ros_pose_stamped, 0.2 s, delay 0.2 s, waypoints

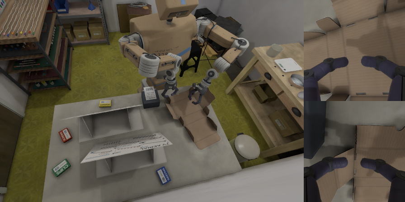R 311 -91 82, 17 1 -98, 3 100 2, 20, tips 0 -19 130, 0 18 130. L 416 24 88, 18 -55 -82, -94 14 -30, 20, tips 0 19 130, 0 -17 130. Base. Camera 757 -509 973, -44 27 -85, 44 90 6
right_pose: {position: {x: 0.3108, y: -0.0914, z: 0.0821}, orientation: {x: 0.016, y: 0.996, z: 0.008, w: 0.087}}
right_gripper: {position: 0.0198}
right_thumb: {thumb_x: 0.0000, thumb_y: -0.0188, thumb_z: 0.1297}
right_index: {index_x: 0.0000, index_y: 0.0177, index_z: 0.1304}
left_pose: {position: {x: 0.4158, y: 0.0236, z: 0.0878}, orientation: {x: 0.592, y: -0.747, z: 0.284, w: 0.106}}
left_gripper: {position: 0.0199}
left_thumb: {thumb_x: 0.0000, thumb_y: 0.0191, thumb_z: 0.1304}
left_index: {index_x: 0.0000, index_y: -0.0174, index_z: 0.1304}
base: {forward: 0.0000, left: 0.0000, turn_left: 0.000}

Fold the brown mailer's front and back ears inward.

right_pose: {position: {x: 0.3108, y: -0.0869, z: 0.0741}, orientation: {x: 0.015, y: 0.996, z: -0.002, w: 0.088}}
right_gripper: {position: 0.0200}
right_thumb: {thumb_x: 0.0000, thumb_y: -0.0187, thumb_z: 0.1298}
right_index: {index_x: 0.0000, index_y: 0.0179, index_z: 0.1305}
left_pose: {position: {x: 0.4169, y: -0.0014, z: 0.0678}, orientation: {x: 0.631, y: -0.706, z: 0.297, w: 0.128}}
left_gripper: {position: 0.0200}
left_index: {index_x: 0.0000, index_y: -0.0183, index_z: 0.1305}
base: {forward: 0.0005, left: 0.0000, turn_left: 0.000}
